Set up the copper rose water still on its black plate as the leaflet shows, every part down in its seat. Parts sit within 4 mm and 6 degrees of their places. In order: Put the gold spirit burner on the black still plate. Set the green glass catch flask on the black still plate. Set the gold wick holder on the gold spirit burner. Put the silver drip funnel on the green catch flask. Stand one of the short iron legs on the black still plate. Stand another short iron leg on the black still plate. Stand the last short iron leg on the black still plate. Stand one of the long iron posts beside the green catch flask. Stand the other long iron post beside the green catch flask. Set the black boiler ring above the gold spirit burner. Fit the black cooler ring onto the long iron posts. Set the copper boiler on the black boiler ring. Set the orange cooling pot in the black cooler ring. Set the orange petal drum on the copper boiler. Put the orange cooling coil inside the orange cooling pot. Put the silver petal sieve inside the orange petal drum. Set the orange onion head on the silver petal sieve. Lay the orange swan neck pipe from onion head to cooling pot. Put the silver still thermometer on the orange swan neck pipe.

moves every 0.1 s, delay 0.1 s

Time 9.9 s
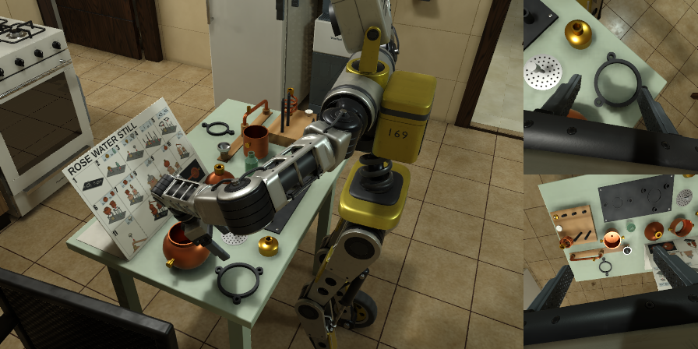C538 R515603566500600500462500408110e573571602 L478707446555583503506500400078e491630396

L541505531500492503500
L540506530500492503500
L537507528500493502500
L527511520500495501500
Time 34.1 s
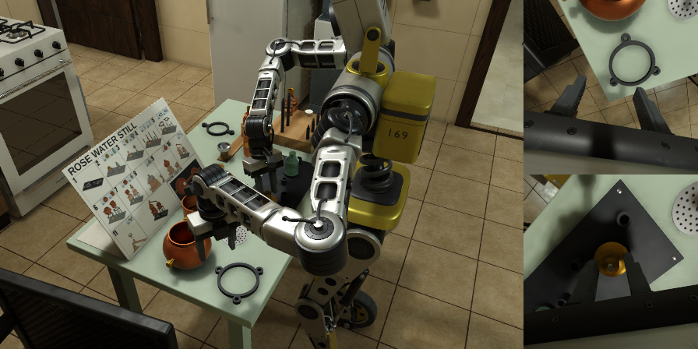C538 R502720508515597479417500444042e512642585 L471700432500600500588500548066e522638382

hold
R500495500
R500483500
R497476505
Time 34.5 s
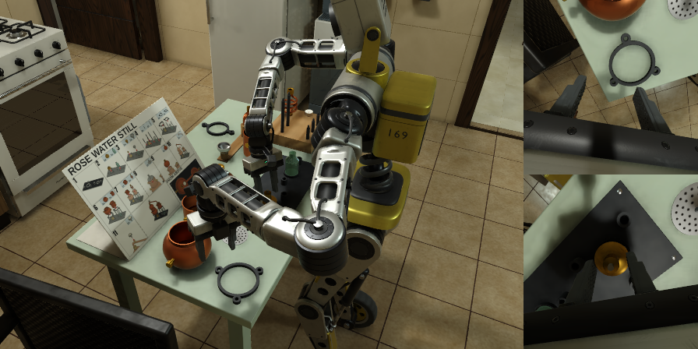C538 R502719508515597479417500444042e512641585 L471700432500600500588500548066e522638382

R491478516
R485484527
R479491537
R476495541
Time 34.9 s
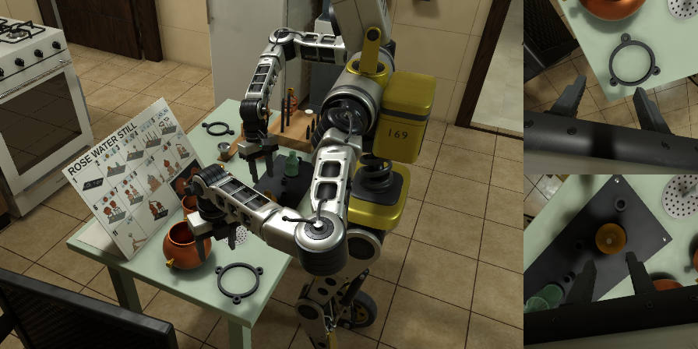C538 R497710517514597479417500444042e514636591 L471700432500600500588500548066e522638382

R476497543
R476497543
R475498543500500499500
R475499543
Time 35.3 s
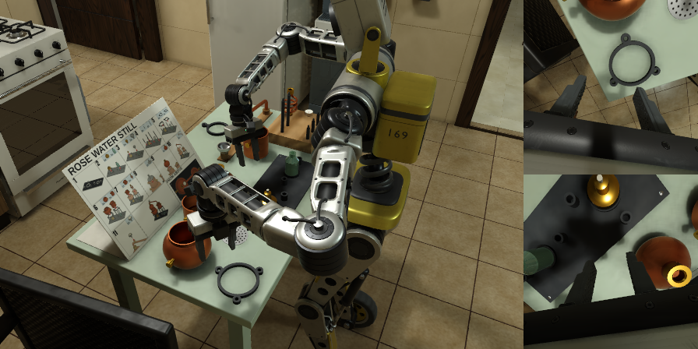C538 R486708536515596478417500444042e520635601 L471700432500600500588500548066e522638382

R476500542500500500500
R476501542
R476503543
R476504542
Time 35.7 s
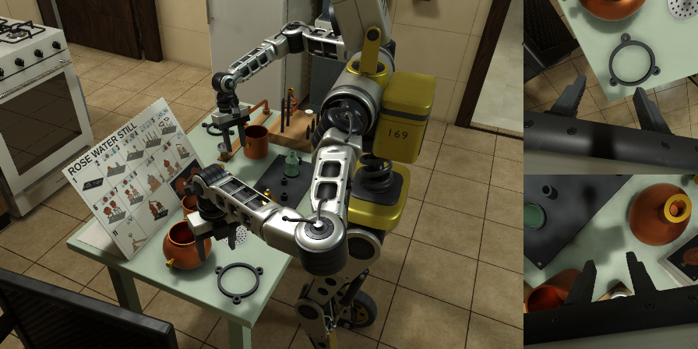C538 R475708554515596478417500444042e524636606 L471700432500600500588500548066e522638382

R476504541
R479505535501500501500
R486508525
R492508514
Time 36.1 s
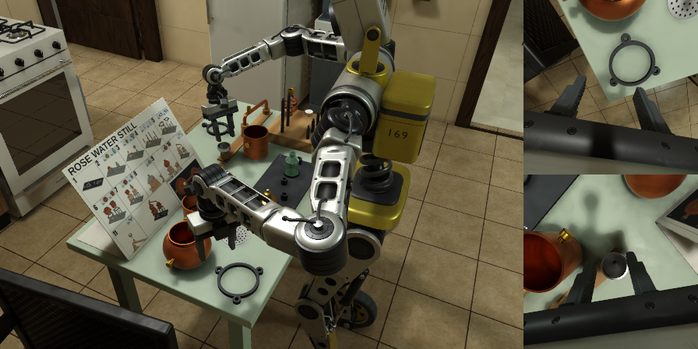C538 R466711571515596478417500444042e524638605 L471700432500600500588500548066e522638382

R496505506
hold
hold
hold
R500505499500500500528
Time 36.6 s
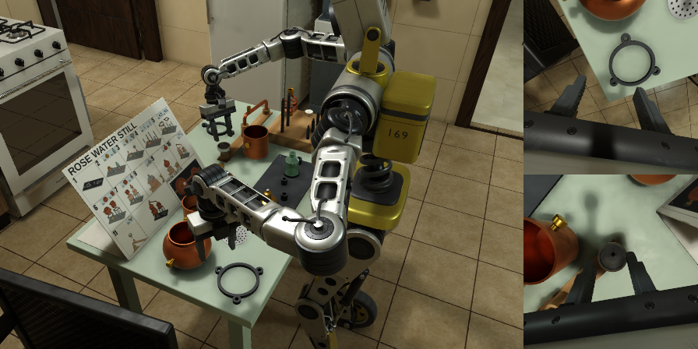C538 R464712573515597478417500444042e523640604 L471700432500600500588500548066e522638382

R500511499
R501514498
R501514498
R500515499
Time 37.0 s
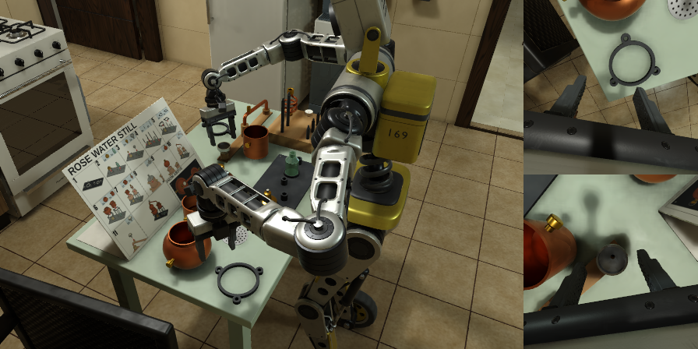C538 R464716573515597478417500444070e523642603 L471700432500600500588500548066e522638382

R500515500
R500510500
hold
R500500500
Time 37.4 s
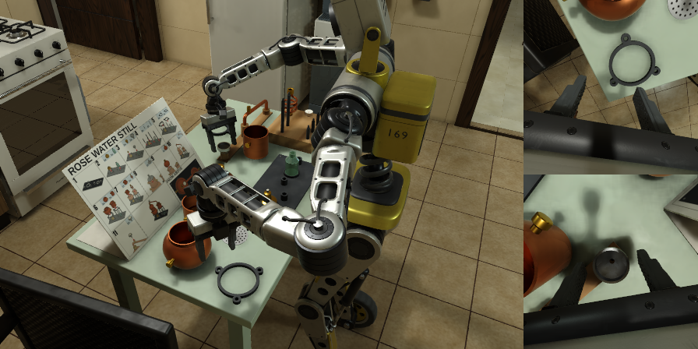C538 R464722573515597478417500444070e522645601 L471700432500600500588500548066e522638382

hold
R500499500500500500466
hold
R500500500
hold
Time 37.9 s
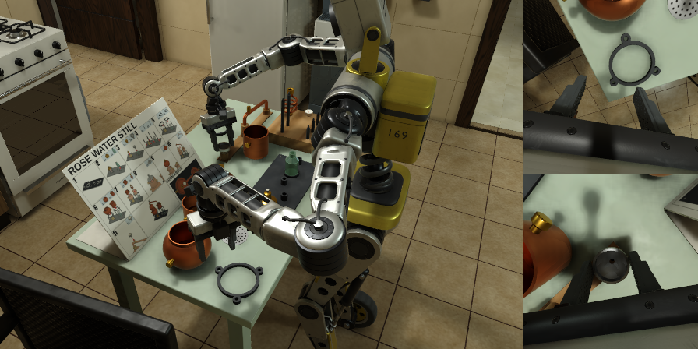C538 R464722573515597478417500444047e522645601 L471700432500600500588500548066e522638382

R500499500
R500494500
R500488500
R500484500e501487504
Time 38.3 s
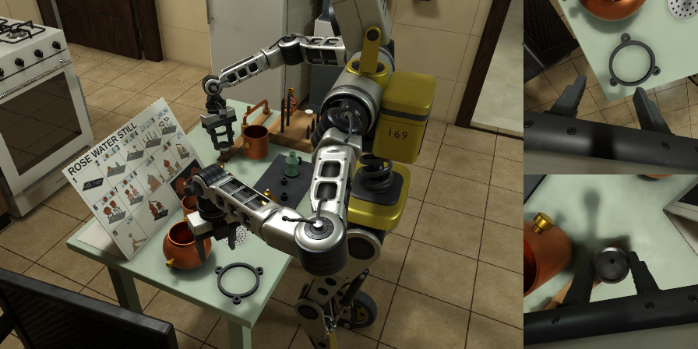C538 R464720573515597479417500444046e522644602 L471700432500600500588500548066e522638382

R501480499
R505471495
R511465488
R521471477
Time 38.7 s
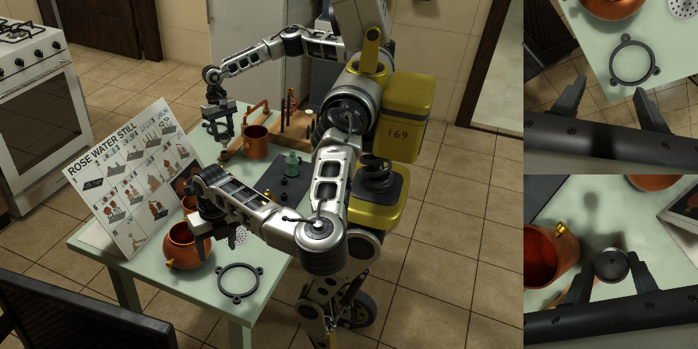C538 R466710571514597479417500444046e523638604 L471700432500600500588500548066e522638382

R531482466
R537489464
R541491466
R544492472
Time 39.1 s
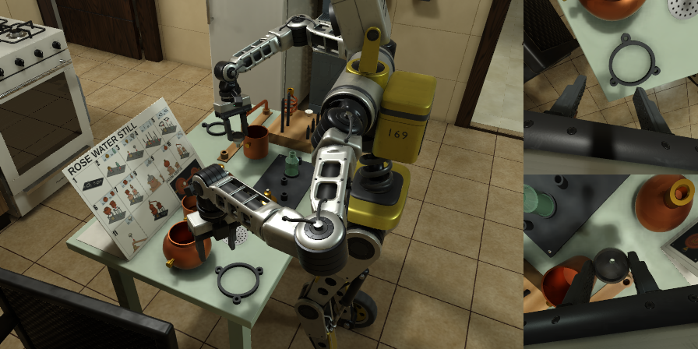C538 R480702557514597479417500444046e528632610 L471700432500600500588500548066e522638382

R548493478e515490513
R551494487
R553495494
R553496499
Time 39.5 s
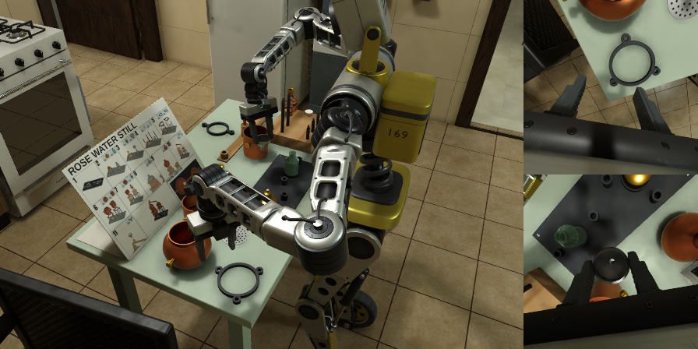C538 R501699549514597479417500445046e534628616 L471700432500600500588500548066e522637382

R550497501
R539501501
R526505500
R513504500e506498504
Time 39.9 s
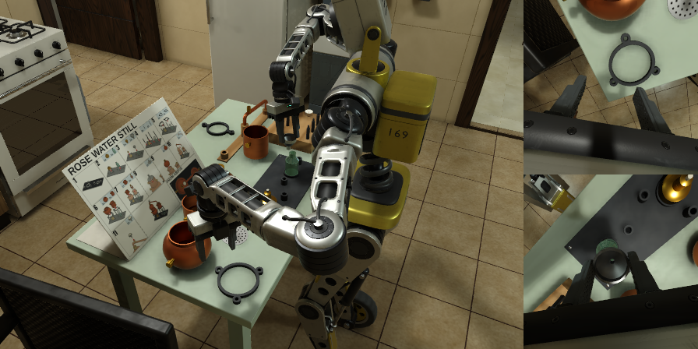C538 R521698550514597479417500445046e545628623 L471700432500600500588500548066e522637382

hold
R500500500
hold
hold
R500502500
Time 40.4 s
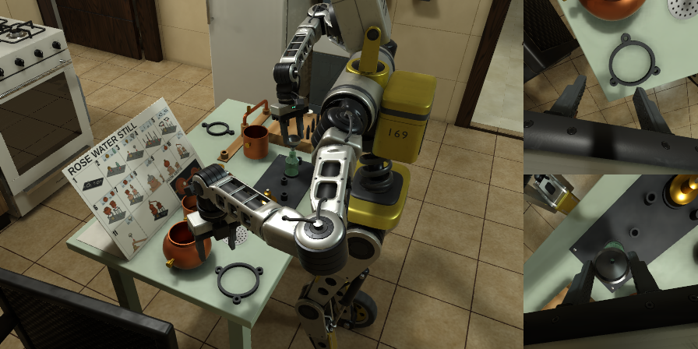C538 R523699550515597479417500444046e546627623 L471700432500600500588500548066e522638382

R500505500
R500506500
R501505500
R500505500
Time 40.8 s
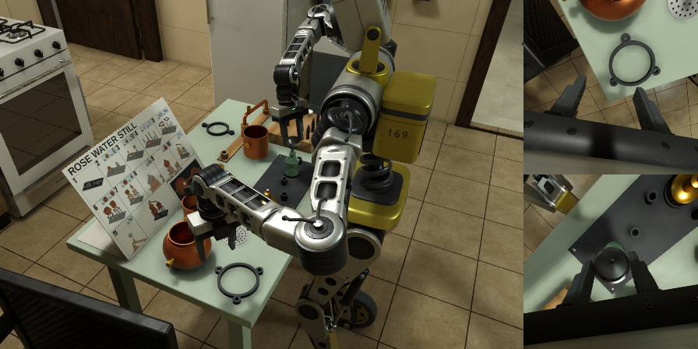C538 R523701550515597479417500444046e546628623 L471700432500600500588500548066e522638382

R500505500
R500505500
R500504500
R500504500
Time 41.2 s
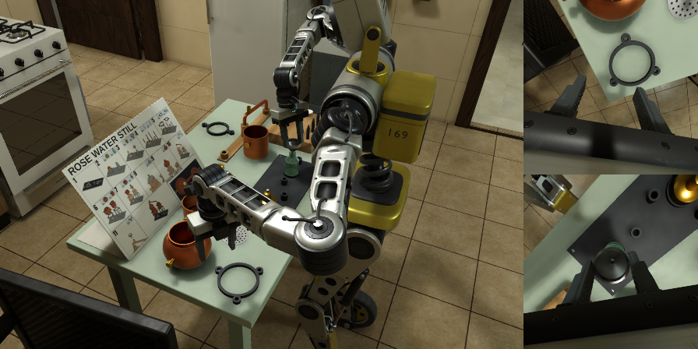C538 R523703550515597479417500444046e546630623 L471700432500600500588500548066e522638382

R500505500
R500505500
R500505500
R500505500
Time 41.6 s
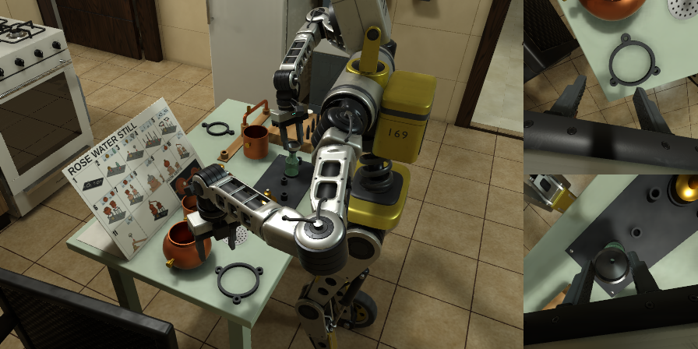C538 R523705550515597479417500444046e546631623 L471700432500600500588500548066e522638382

R500505500
hold
R500500500
hold
hold
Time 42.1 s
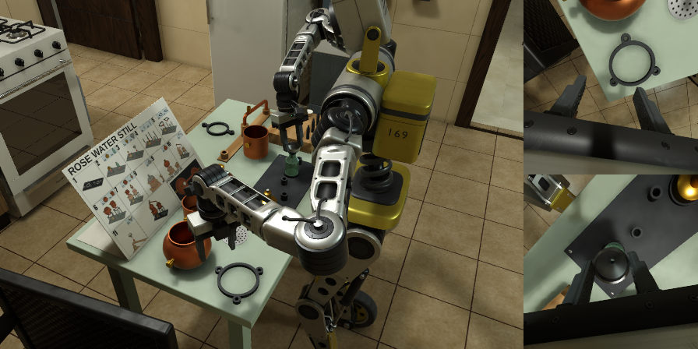C538 R523706550515597479417500444046e546631623 L471700432500600500588500548066e522638382

hold
hold
hold
R500500500500500500523
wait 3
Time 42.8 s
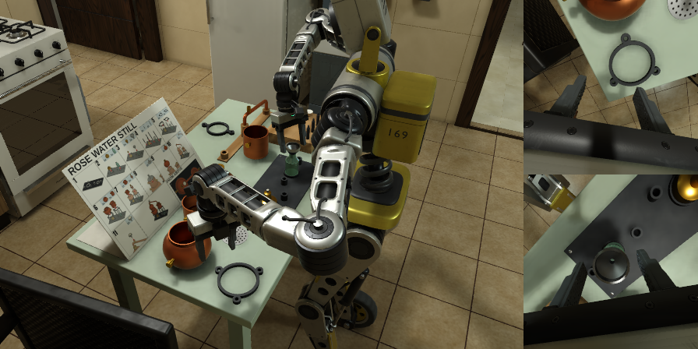C538 R523706550515597479417500444069e546631623 L471700432500600500588500548066e522638382

R500498500
R500492500
R501485503
R506480512499502500500
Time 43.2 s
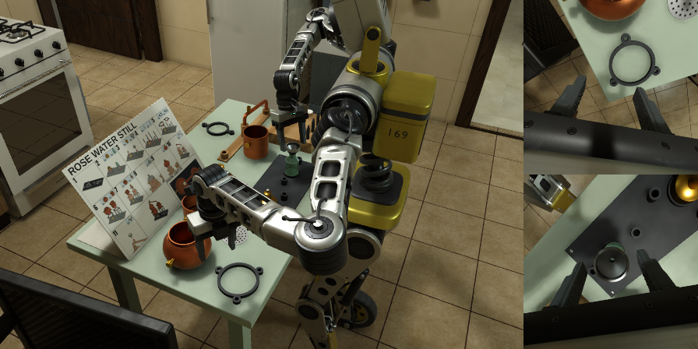C538 R523704550515597479417500444069e546631623 L471700432500600500588500548066e522638382

R510479523499504500500
R515485535499506499500
R518493542498508499500
R519498545499509499500
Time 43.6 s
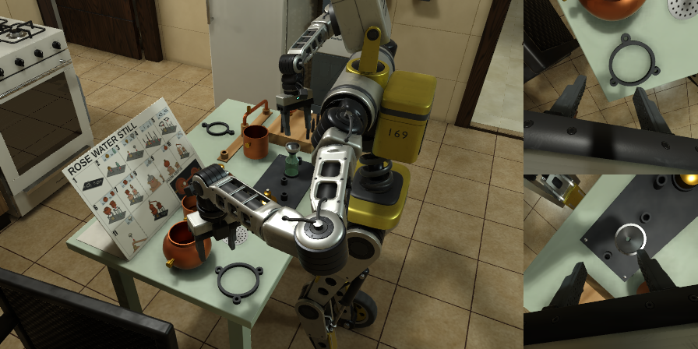C538 R528696562513596476413500451069e561627629 L471700432500600500588500548066e522638382

R519501546500509499500
R519505545501509500500
R517510541503509501500
R512516529503506500500
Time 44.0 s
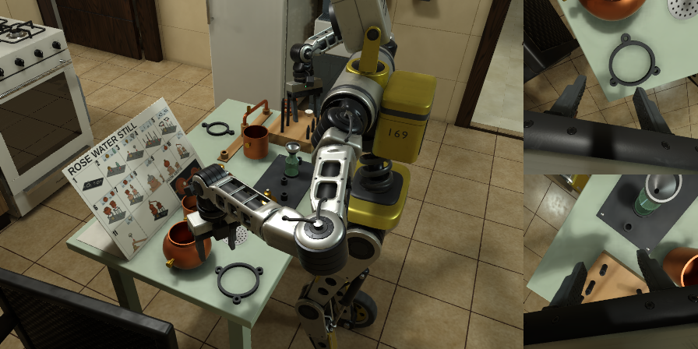C538 R536697581509596474407499463069e589630631 L471700432500600500588500548066e522638382

R506521516502503500500
R502525507
R500526502
R500526500500500500500
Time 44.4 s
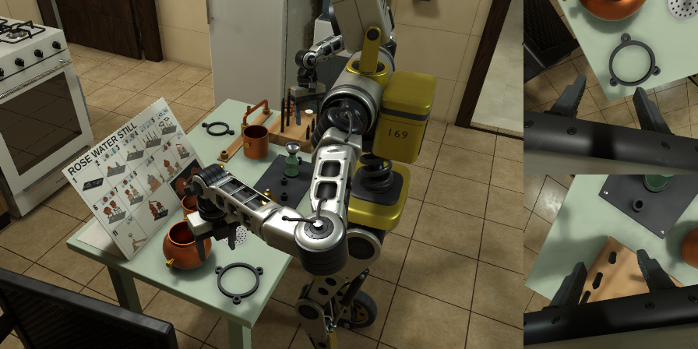C538 R538707588508597476406500467069e597632630 L471700432500600500588500548066e522638382

R500526500
R500523500e488500503
R500518499e490499502
R499509500e494500501
